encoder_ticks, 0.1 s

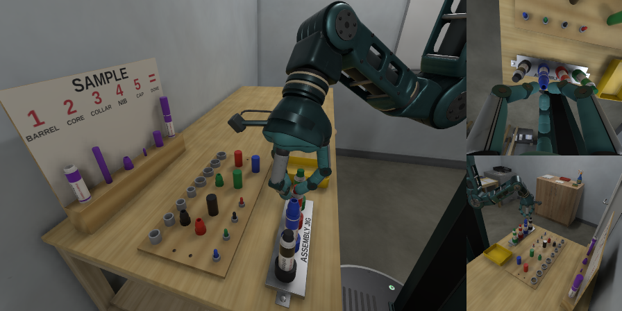R joints -32 -2 127 24 -92 148, 322 200 157, 1 -1 -100, -32 -95 1, 15, tips 0 -18 150, 13 8 149, -12 7 149. Torso joints 805. Base. Camera 289 520 406, 35 -79 -50, -93 -36 -6
1685,2021,3493,2316,1006,3733,15,0,-18,150,13,8,149,-12,7,149,805,0,0,2048

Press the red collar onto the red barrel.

1717,2074,3417,2333,1012,3700,26,0,-22,152,19,11,153,-20,11,153,805,0,0,2048
